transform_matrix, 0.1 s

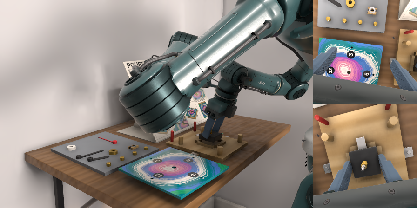R 351 -9 50, 32 2 -95, 8 -100 1, 55. L 362 208 132, 32 -2 -95, -8 -100 0, 110. Base. Camera -147 773 354, 67 -71 -23, -72 -69 0
right matrix: 0.944 0.076 0.322 0.351 0.074 -0.997 0.019 -0.009 0.323 0.006 -0.946 0.050; gripper: 0.055
left matrix: 0.945 -0.075 0.318 0.362 -0.073 -0.997 -0.020 0.208 0.319 -0.004 -0.948 0.132; gripper: 0.110
base: 0.000 0.000 0.000

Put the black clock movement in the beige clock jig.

right matrix: 0.944 0.076 0.322 0.350 0.074 -0.997 0.019 -0.009 0.323 0.006 -0.946 0.046; gripper: 0.045
